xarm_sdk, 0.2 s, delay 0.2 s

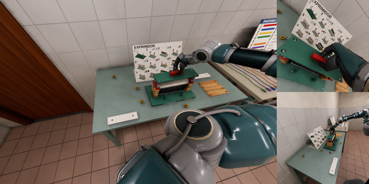R 282 -563 216, 2 1 -100, 85 -52 1, 13, tips 14 32 124, 23 59 126, 6 60 125, -10 42 56, -22 41 51. Base. Head -43 52. Camera 105 -58 607, 45 -42 -79, -68 -73 0
arm.set_servo_cartesian([282.0, -563.2, 215.6, 179.2, -0.9, 58.5])
arm.set_gripper_position(111)
arm.move_thumb(14.2, 31.9, 124.1)
arm.move_index(23.2, 59.0, 125.7)
arm.move_middle(5.8, 59.8, 125.1)
arm.move_ring(-10.3, 41.8, 56.1)
arm.move_little(-21.8, 41.2, 51.3)
base.move(0.0, 0.0, 0.0)
head.move(-43.0, 51.6)

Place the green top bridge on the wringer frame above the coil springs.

arm.set_servo_cartesian([281.7, -563.3, 200.7, 179.2, -0.8, 58.5])
arm.set_gripper_position(0)
arm.move_thumb(17.5, 56.1, 115.3)
arm.move_index(21.6, 46.8, 121.4)
arm.move_middle(5.3, 50.1, 120.7)
arm.move_ring(-10.0, 41.6, 56.2)
arm.move_little(-21.2, 40.8, 51.7)
